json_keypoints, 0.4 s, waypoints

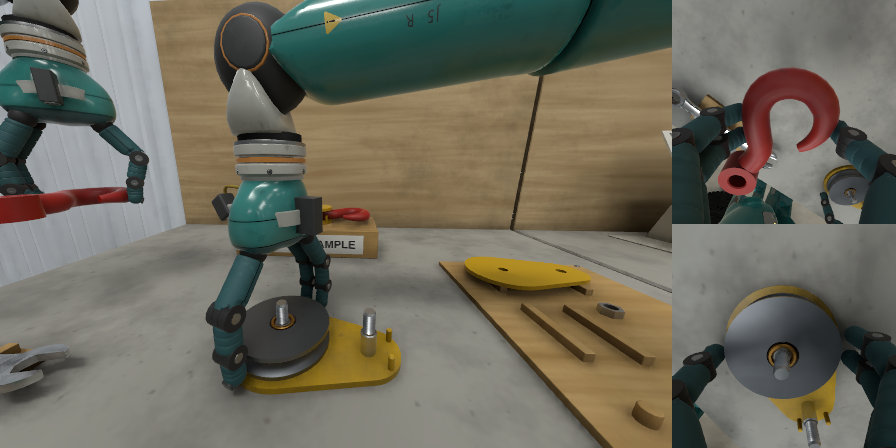R 399 75 19, 0 0 -100, 92 -38 0, 104, tips 0 -61 146, 12 60 147, -12 60 147. L 470 349 140, -1 -1 -100, 64 -77 0, 68, tips 0 47 145, 12 -39 147, -12 -38 147. Base. Head 4 14. Camera 201 7 174, 97 7 -24, 7 -100 0
{"right": {"points": [399.5, 75.7, 138.7, 341.9, 98.9, 18.8, 456.4, 51.7, 18.6], "thumb": [0.0, -61.2, 145.6], "index": [11.5, 60.0, 146.9], "middle": [-11.5, 59.6, 146.9]}, "left": {"points": [470.6, 349.8, 259.8, 497.9, 314.6, 139.9, 441.4, 382.5, 139.7], "thumb": [0.0, 46.7, 145.4], "index": [11.5, -39.3, 146.9], "middle": [-11.5, -38.2, 146.5]}, "base": [0.0, 0.0, 0.000], "head": [0.068, 0.245]}

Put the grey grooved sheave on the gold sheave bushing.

{"right": {"points": [412.5, 47.0, 192.2, 345.3, 74.2, 72.3, 479.2, 19.1, 72.2], "thumb": [0.0, -72.0, 145.6], "index": [11.5, 71.4, 146.9], "middle": [-11.5, 70.6, 146.9]}, "left": {"points": [464.7, 288.3, 254.5, 479.9, 253.8, 134.7, 447.2, 320.5, 134.3], "thumb": [0.0, 20.3, 141.5], "index": [11.5, -18.4, 142.7], "middle": [-11.5, -18.3, 141.9]}, "base": [0.1, 0.4, 0.000], "head": [0.052, 0.245]}
